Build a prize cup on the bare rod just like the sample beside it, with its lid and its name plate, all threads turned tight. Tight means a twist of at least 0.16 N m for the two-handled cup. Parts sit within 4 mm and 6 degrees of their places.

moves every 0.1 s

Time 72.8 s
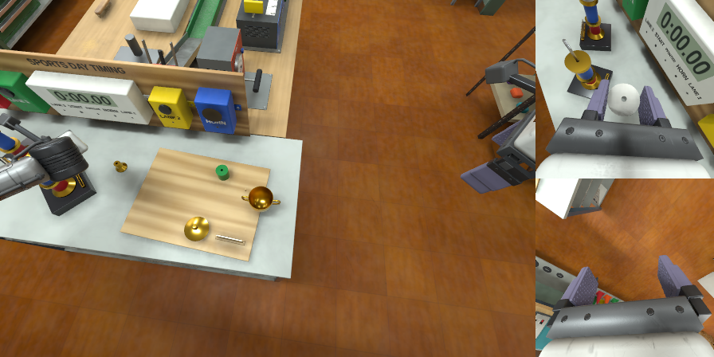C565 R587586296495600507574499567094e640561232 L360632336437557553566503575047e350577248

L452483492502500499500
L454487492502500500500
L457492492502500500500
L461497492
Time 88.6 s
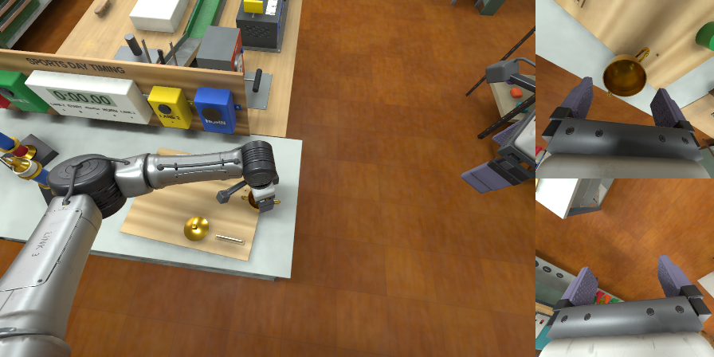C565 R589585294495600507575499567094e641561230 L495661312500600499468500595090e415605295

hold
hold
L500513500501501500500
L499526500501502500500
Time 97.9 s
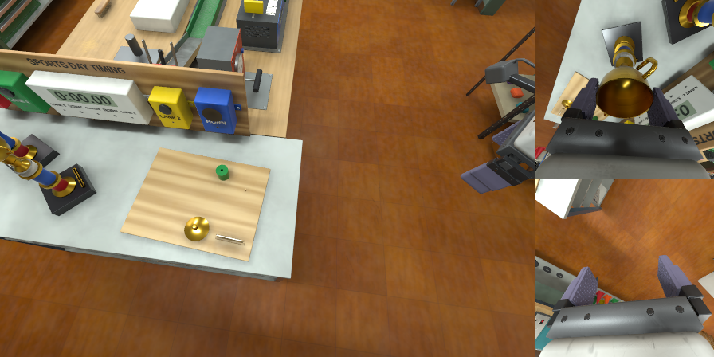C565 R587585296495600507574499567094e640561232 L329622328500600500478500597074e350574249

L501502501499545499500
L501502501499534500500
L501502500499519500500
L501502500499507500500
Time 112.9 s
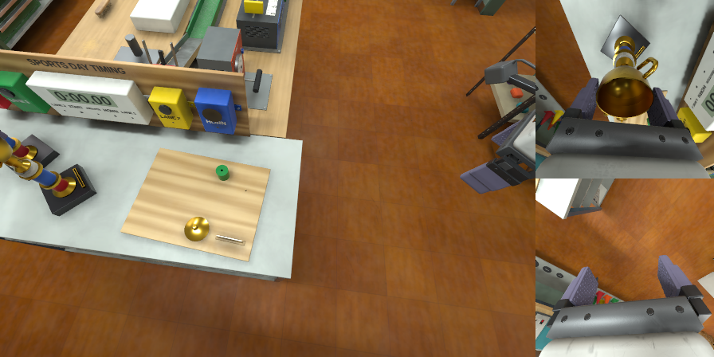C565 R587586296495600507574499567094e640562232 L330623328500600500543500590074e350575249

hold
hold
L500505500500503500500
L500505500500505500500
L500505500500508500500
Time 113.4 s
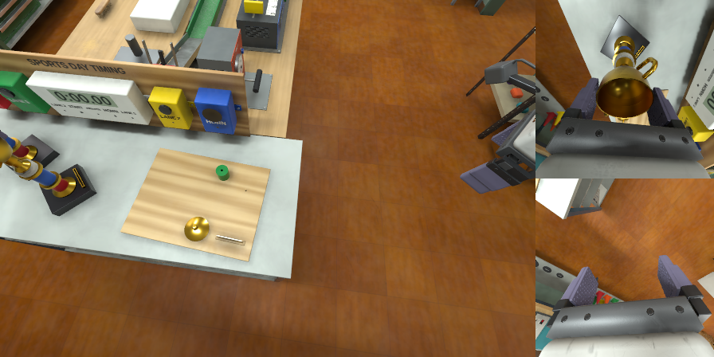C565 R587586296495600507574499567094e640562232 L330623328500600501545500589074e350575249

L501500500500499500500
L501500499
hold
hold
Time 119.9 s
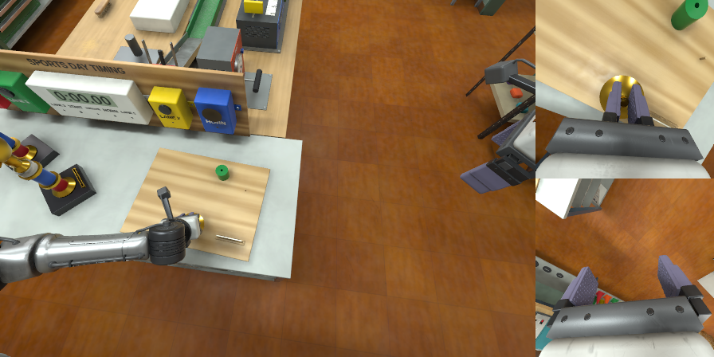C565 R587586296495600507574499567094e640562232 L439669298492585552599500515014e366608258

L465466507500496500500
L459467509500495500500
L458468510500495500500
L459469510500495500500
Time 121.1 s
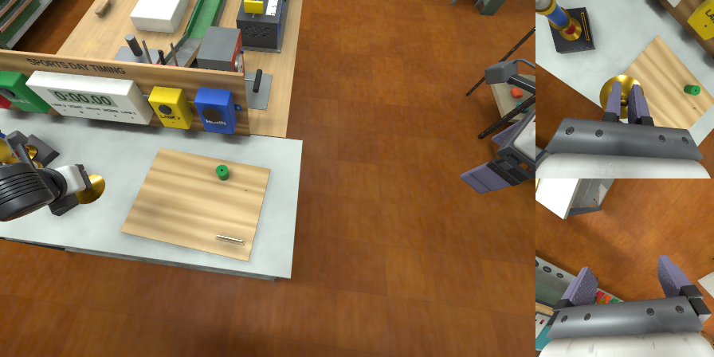C565 R587586296495600507574499567094e640562232 L386627310481585549593500536014e343567227

L458468510500495500500
L458468510500494500500
L457469510500495501500e498495486
L456473511500496501500
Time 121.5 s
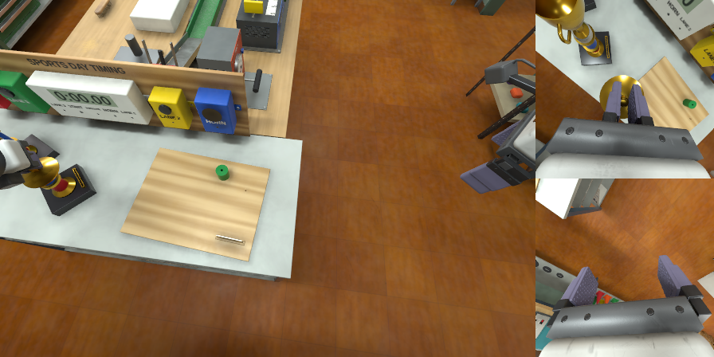C565 R587586296495600507574499567094e640562232 L367613314477585547590500544014e343562219

L454479513500496500500
L452485514500497500500
L453492516
L457498515501499501500
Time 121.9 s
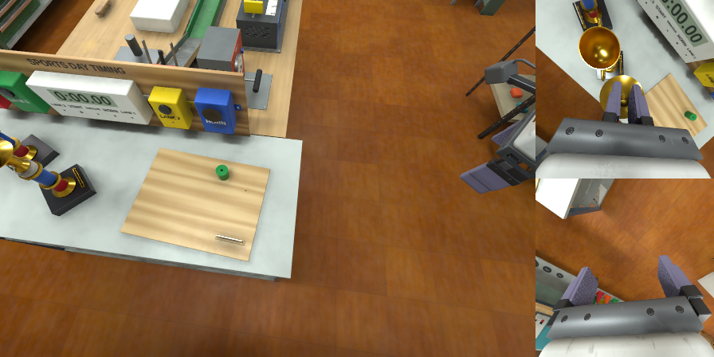C565 R587586296495600507574499567094e640562232 L346606320475585546588500547014e343562219

L467501512
L478501508
L490501504
hold
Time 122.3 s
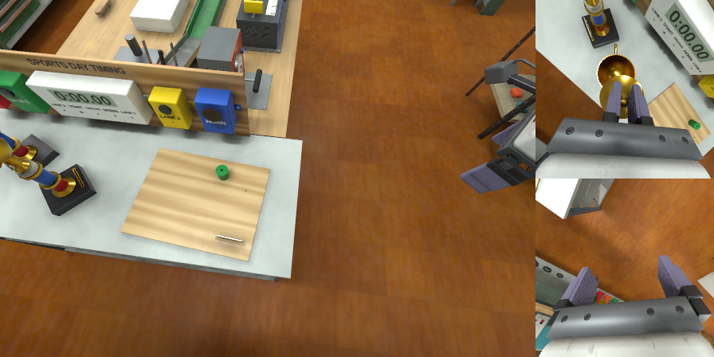C565 R587586296495600507574499567094e640562232 L336606324475585547588500548014e343563221

L500501500
hold
L497501503
L489502510
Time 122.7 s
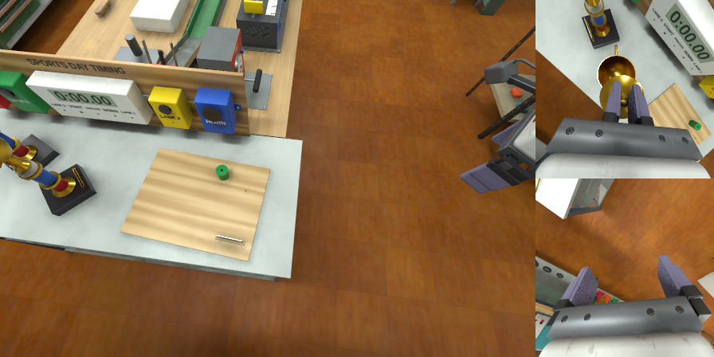C565 R587586296495600507574499567094e640562232 L335606325474585547588500548014e343563222

L483504515
L482505515
L487506511500500500500
L494508505
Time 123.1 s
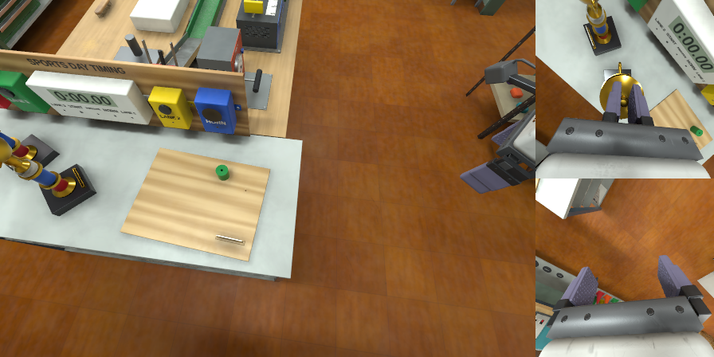C565 R587586296495600507574499567094e640562232 L328608331475585546588500548014e344566228

L499509501
L499509499
L500506500
L500503500
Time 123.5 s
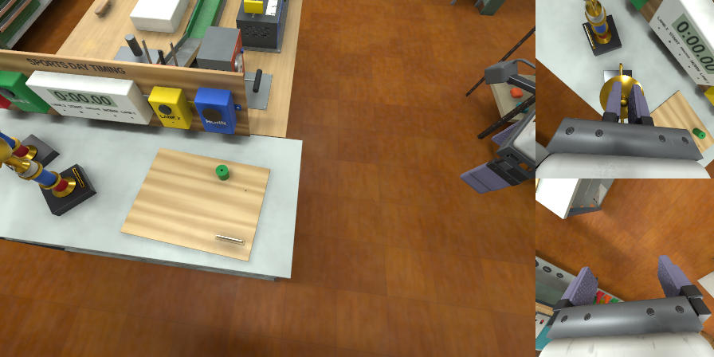C565 R587586296495600507574499567094e640562232 L328612331474585546588500548014e344566228

hold
hold
L500502500500500500516
hold
hold
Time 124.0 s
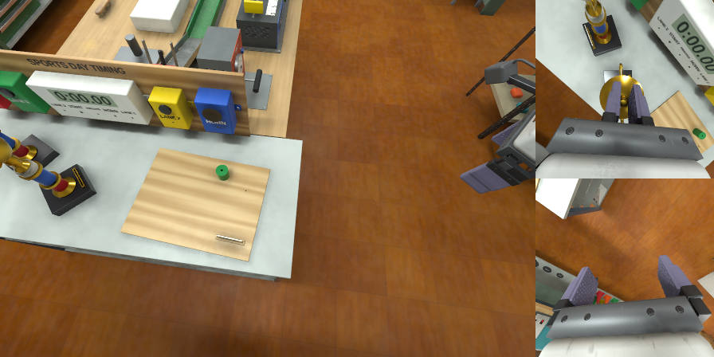C565 R587586296495600507574499567094e640562232 L328612331474585546588500548019e344566228

hold
hold
hold
L503496495
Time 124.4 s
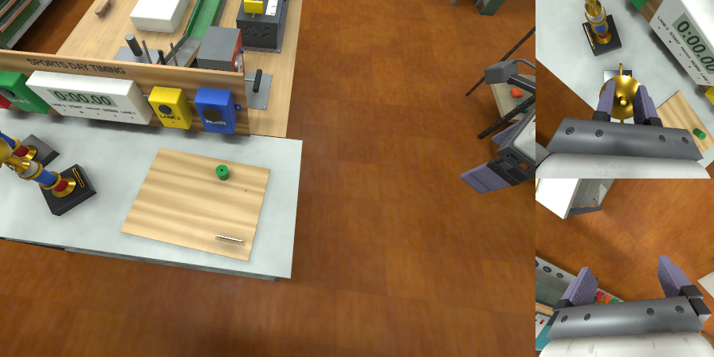C565 R587586296495600507574499567094e640562232 L328613331474585546588500548030e344567228

L510487483
L518483473499500499496
L527488470498501496500
L535499474497499492500
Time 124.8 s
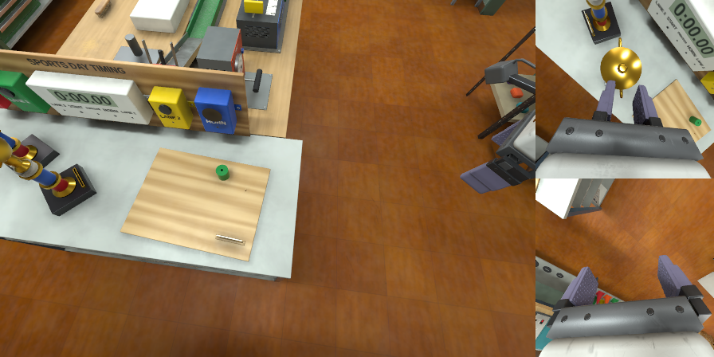C565 R587586296495600507574499567094e640562232 L338607320478586545588498548030e343561219

L539511482498492486500
L540520488499482480500
L540523490499470474500
L540523491498463472500
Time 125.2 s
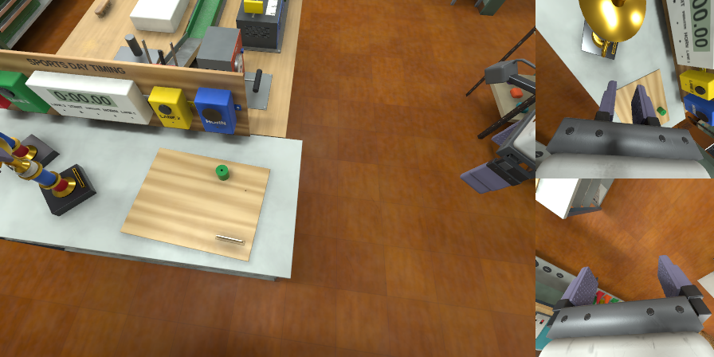C565 R587586296495600507574499567094e640562232 L353614314491591539569477569026e343560216

L540522491497460472500e499508505
L540523491495459473500
L540522491493458474500
L539522490491458475500
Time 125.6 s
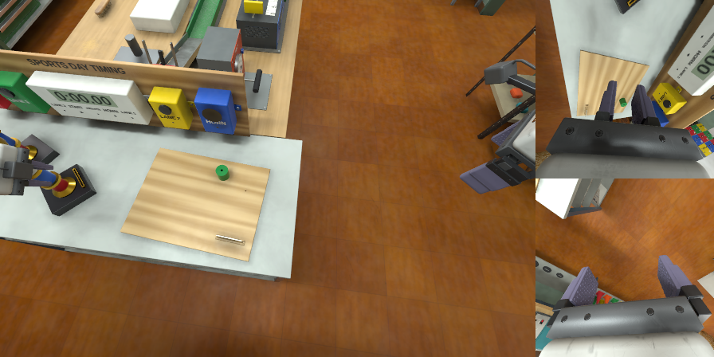C565 R587586296495600507574499567094e640562232 L372625310509595531495470595026e343563219

L539522490489458476500
L539522490487458477500
L539522491485458478500
L539522490483458479500
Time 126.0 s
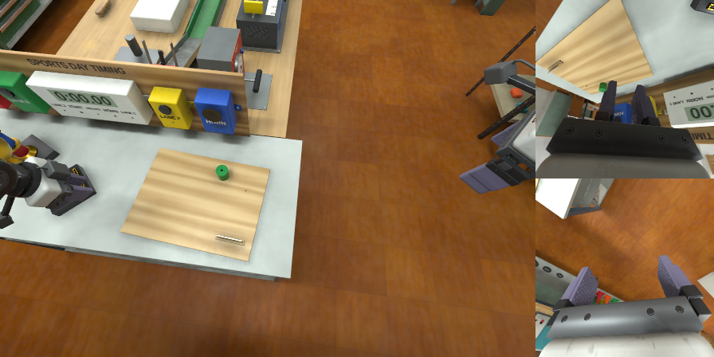C565 R587586296495600507574499567094e640562232 L387634306523595523439496579026e343566225

L540522490481458480500
L539521490480458481500
L539521490478459483500
L539521490476460484500
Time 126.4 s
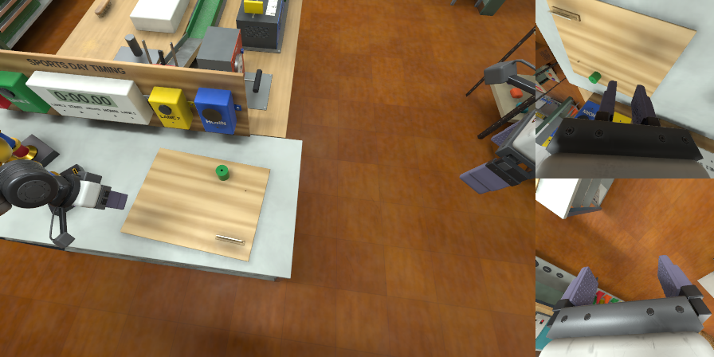C565 R587586296495600507574499567094e640562232 L407645301540591512409538515026e345572232

L539521491475461485500
L539521490473461486500
L539521490471462487500
L539521490469463489500
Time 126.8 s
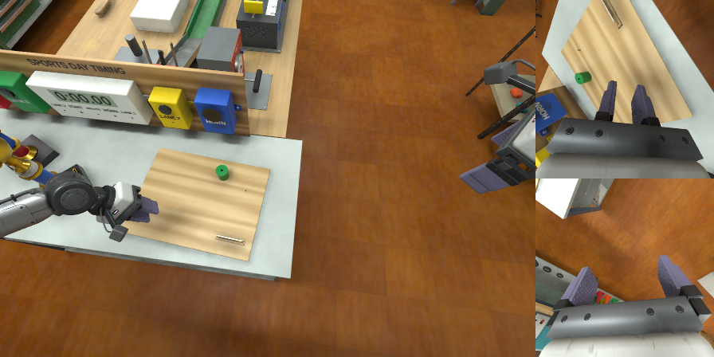C565 R587586296495600507574499567094e640562232 L424654296554584502429546446026e348580240

L538521491468464490500e511519522
L538521490468466491500
L538520490471472492500
L539520490474480492500
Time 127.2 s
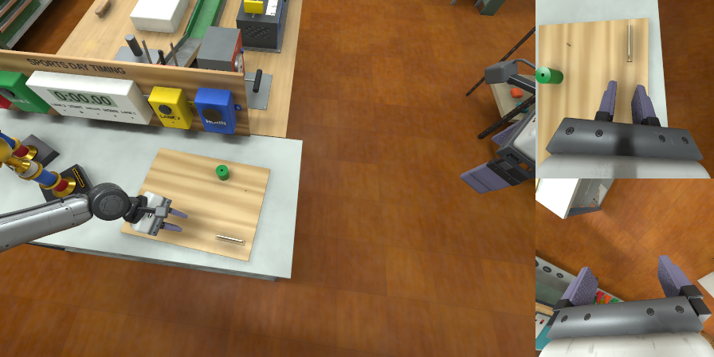C565 R587586296495600507574499567094e640562232 L441663292566575492469517406026e353589249

L539520490479487492500
L535519491485492493500
L529516492491498494500
L520511495496501495500
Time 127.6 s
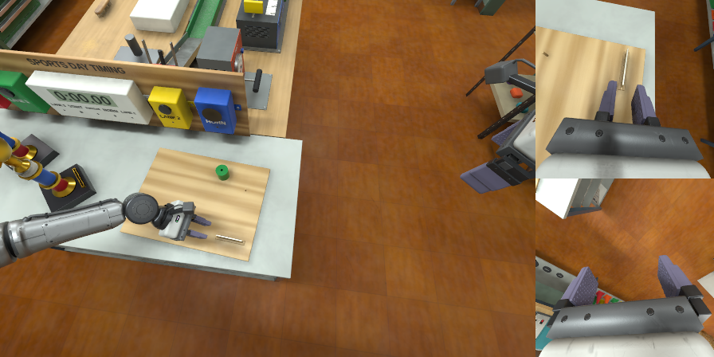C565 R587586296495600507574499567094e640562232 L456671288574565483478500402026e361601256

L510505498499501497500
hold
hold
hold
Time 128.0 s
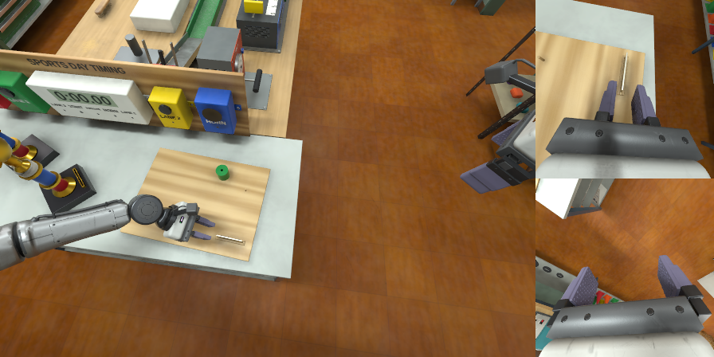C565 R587586296495600507574499567094e640562232 L457672288575564483478500402026e362603257

L508507499500500500494
L515514497
L516517497
L512516498
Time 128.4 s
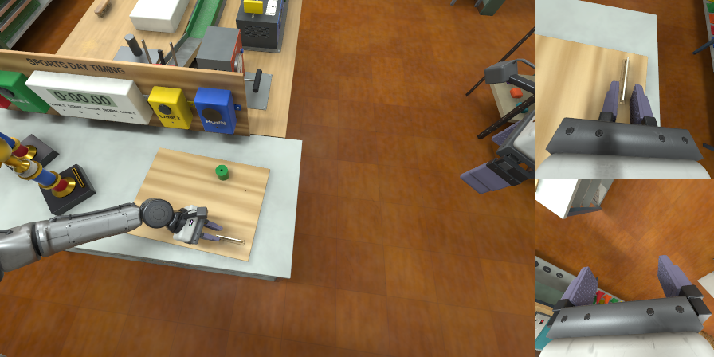C565 R587586296495600507574499567094e640562232 L462677287575564483478499402020e365607259

L508515498
L506514498e507507504
L503508499
hold
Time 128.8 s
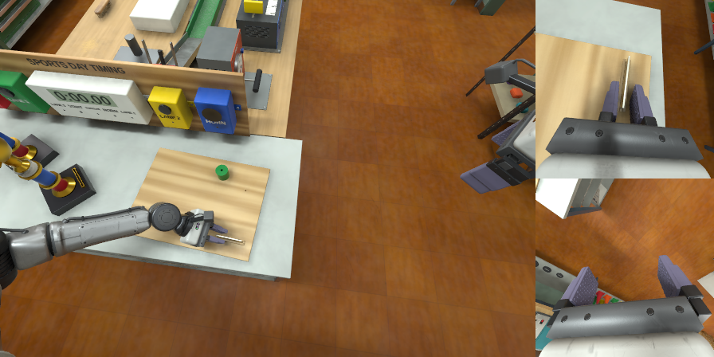C565 R587586296495600507574499567094e640562232 L465682286575564483478499402020e369610260

hold
L500500500500500500480
L500500500
hold
hold
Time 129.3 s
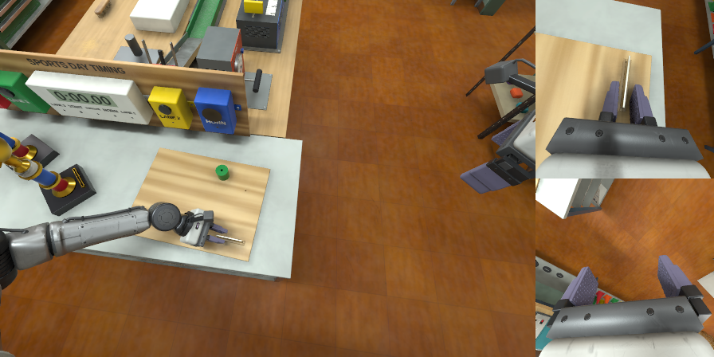C565 R587586296495600507574499567094e640562232 L465682286575564483478499402016e369610260

hold
hold
hold
hold
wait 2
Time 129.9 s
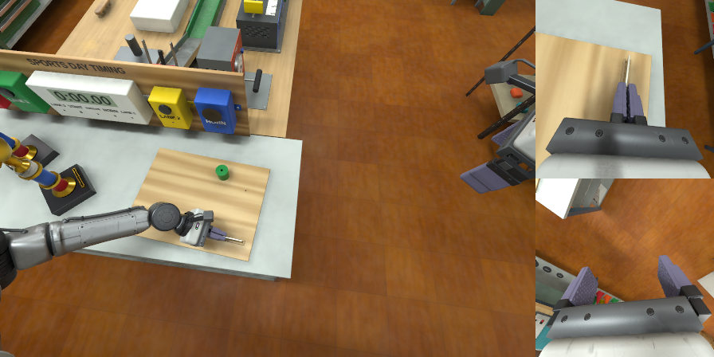C565 R587586296495600507574499567094e640562232 L465682286575564483478499402002e368610260

L500487500
L498474501501500501500
L490471504503498504500
L482477507505498507500
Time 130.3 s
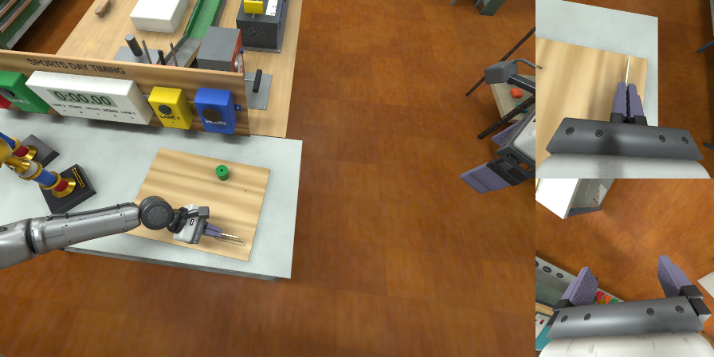C565 R587586296495600507574499567094e640562232 L462672287572568486480502402002e365604260

L473487510513503509500
L467496513521510511500
L465500514529520513500
L465500514534529514500
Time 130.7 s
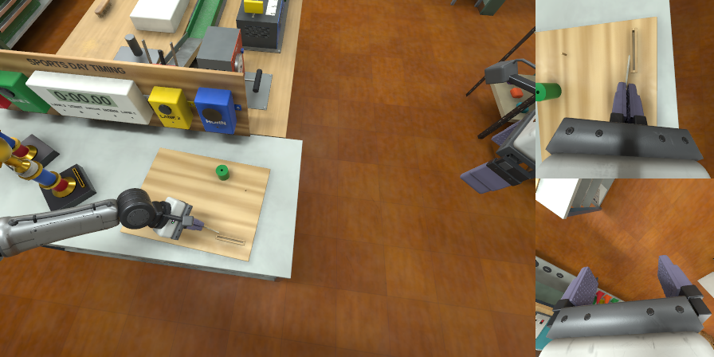C565 R587586296495600507574499567094e640562232 L447670293558582500457531415002e359596257

L465500514534534515500e490482493
L464500514532535517500
L464499514530536519500
L465499513527537521500
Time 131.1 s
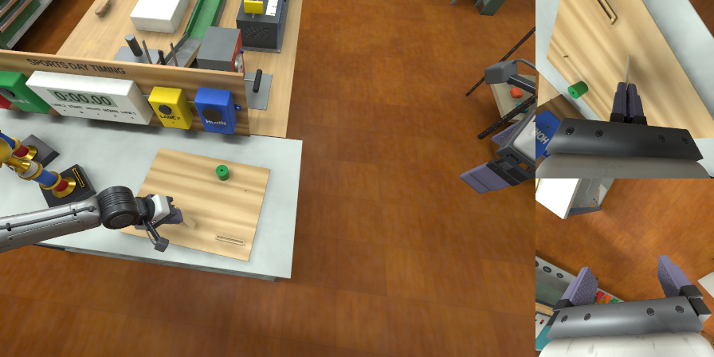C565 R587586296495600507574499567094e640562232 L432670299539591515414542471002e355589253

L464499514525538523500
L464499515522538524500
L464499513519539526500
L464498513517539528500
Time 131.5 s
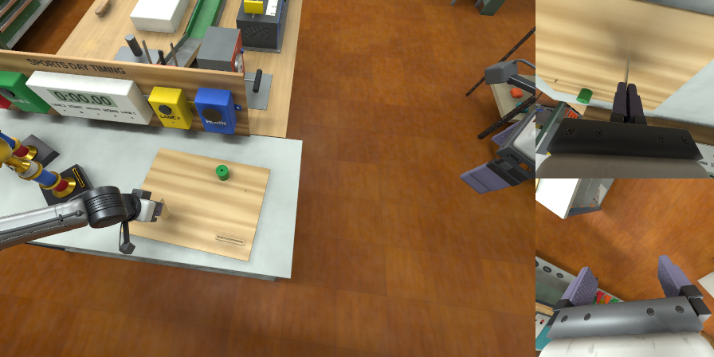C565 R587586296495600507574499567094e640562232 L416669305517594530407505536002e352585250

L464498514514539530500e497491498
L463498514512539531500e498491499
L463497514509538532500
L464497512506537534500
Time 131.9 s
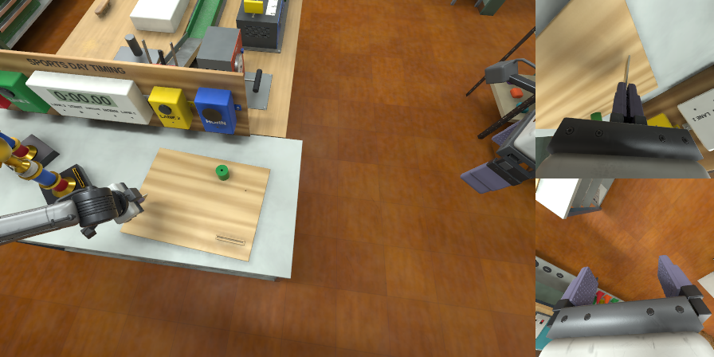C565 R587585296495600507574499567094e640562232 L402668311496591541443464574002e351581248

L464497513502537536500
L464497513500536536500
L464497513497534537500
L464497513495533539500
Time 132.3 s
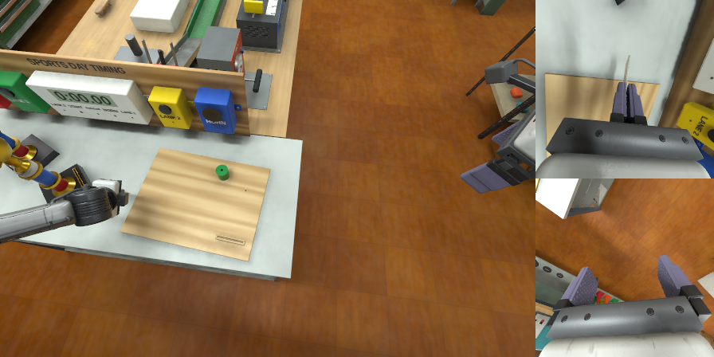C565 R587586296495600507574499567094e640561232 L384667317470580551523454586002e351580248

L465496513492532540500
L464496512490529539500e503496508
L462498513490523536500e504497510
L460499514491517531500
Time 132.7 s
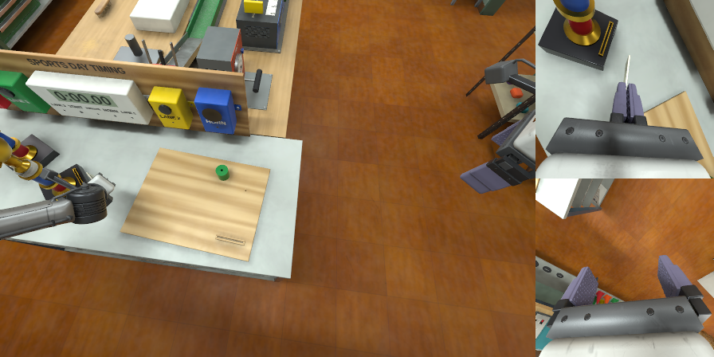C565 R587586296495600507574499567094e640562232 L367666323450565557571493570002e352579251

L459504513492512524500
L461507512494508517500
L468508510497504509500
L476508507
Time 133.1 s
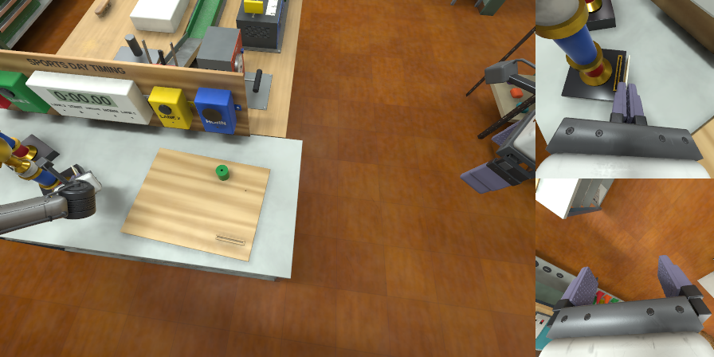C565 R587586296495600507574499567094e640562232 L352669328442557558577514562002e353581253

L487505503
hold
L500500500
hold
L499501501
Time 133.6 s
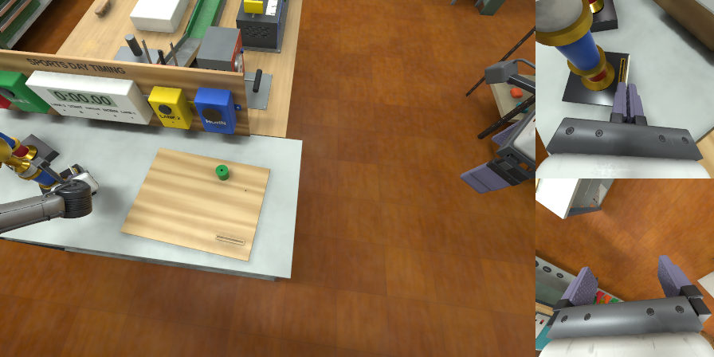C565 R587586296495600507574499567094e640562232 L349669329443557558577514562002e353581253

L492504505
L485507509
L484509509
L488509506
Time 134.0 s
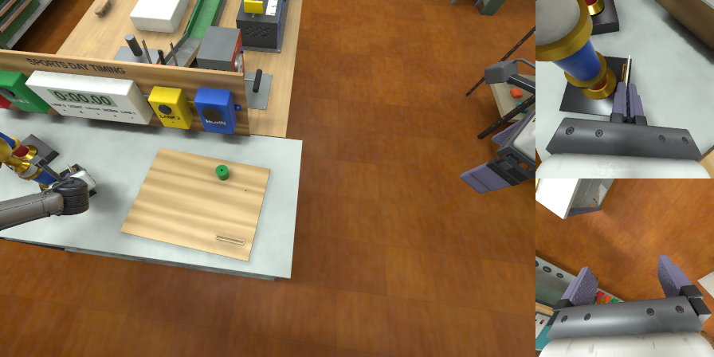C565 R587586296495600507574499567094e640562232 L344672332443557558577514562002e355583255

L494507503
L498505501
L500503501
L502502501
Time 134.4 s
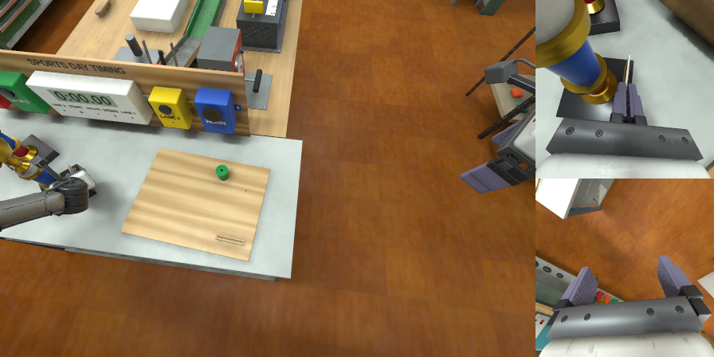C565 R587586296495600507574499567094e640562232 L343674333443557558577514562002e355584257

hold
L503502502
L503502502
L503502501
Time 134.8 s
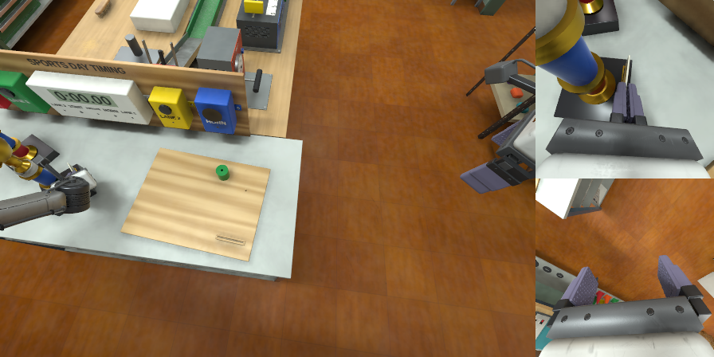C565 R587586296495600507574499567094e640562232 L343675334442557558577514562002e356584257

L502501500502500498500
L501501499503500496500
L501501498504500495500
L500501497503500496500
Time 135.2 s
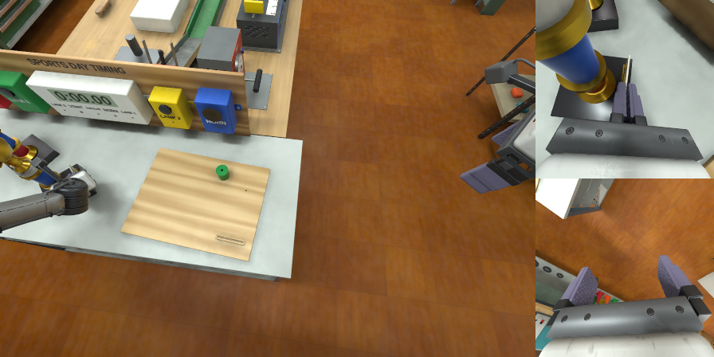C565 R587586296495600507574499567094e640562232 L343675333445558560577508563002e355585256

L500501498502500497500
hold
L500500500
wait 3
L500500499501500499500
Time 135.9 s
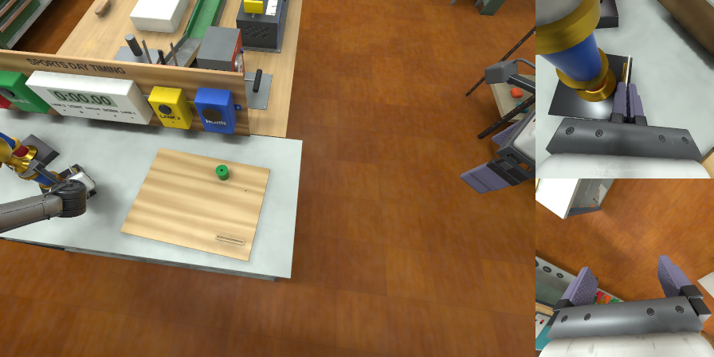C565 R587586296495600507574499567094e640562232 L343675333446558561578505563002e355585255

L500501499502500497500
L500502499502500497500
L499502500501500498500
L499502500500500498500
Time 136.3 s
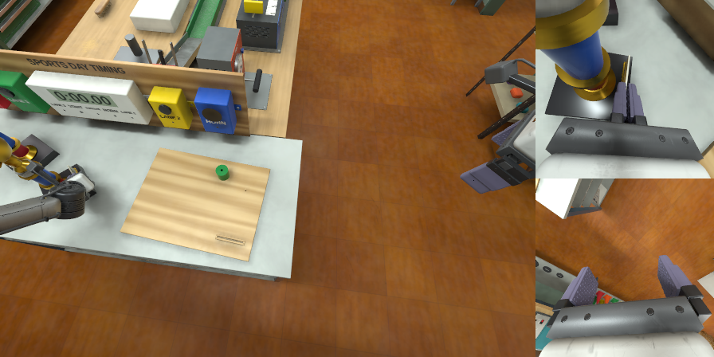C565 R587586296495600507574499567094e640562232 L343676332449559563578501563002e354585254

L499502501499500498500
L499502501498500498500
L500501501497500498500
L500501501497500498500
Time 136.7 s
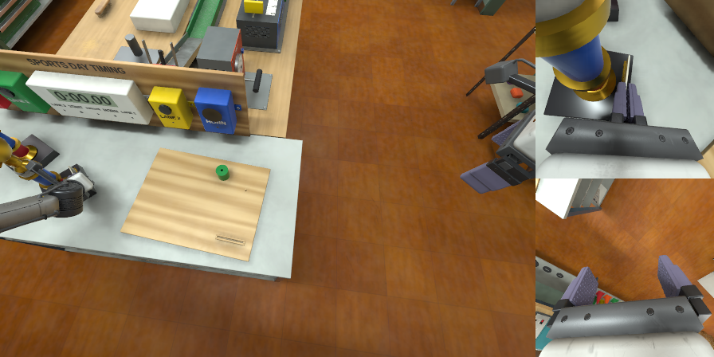C565 R587586296495600507574499567094e640562232 L343677333451562561578500563002e354584254

L500502501498500498500
hold
L500501500
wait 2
L500501500500500500513
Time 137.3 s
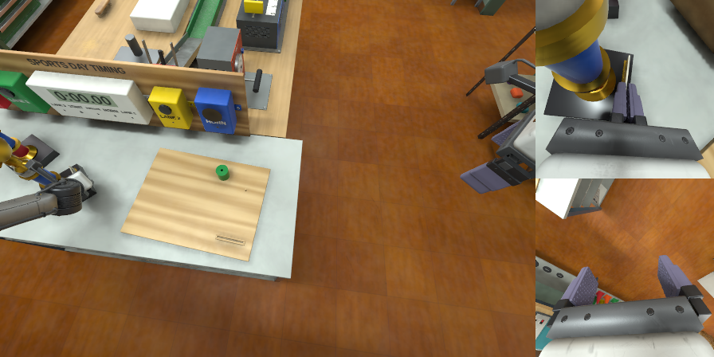C565 R587586296495600507574499567094e640562232 L343677333452564560578500563002e354584254

hold
hold
hold
hold
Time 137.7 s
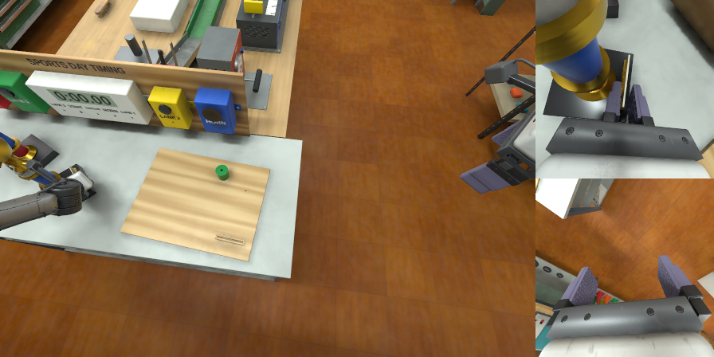C565 R587586296495600507574499567094e640562232 L343677333452564560578500563015e354584254

hold
L504496495
L511489488
L518481486499500500540
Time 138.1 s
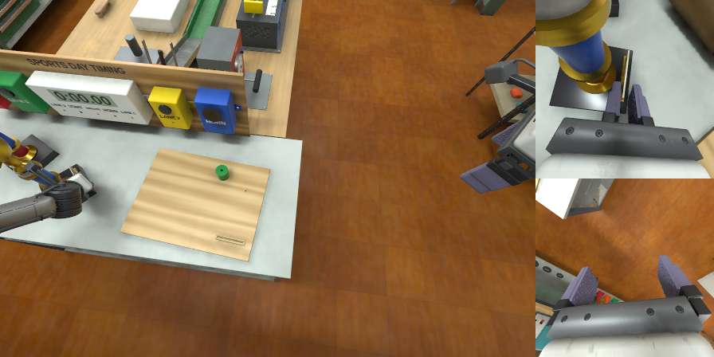C565 R587586296495600507574499567094e640562232 L345675330452564560578500563015e353583252

L524475492499500499540
L529470500499500499540
L532467505499501499540e497487497
L530469507499501499540e499488501
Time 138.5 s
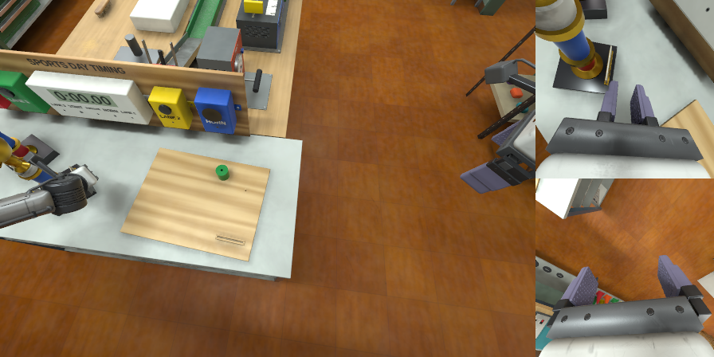C565 R587586296495600507574499567094e640562232 L359660329453566559578500562027e350577248

L522475506499500499537
L513485503499500499500
L505494501
hold
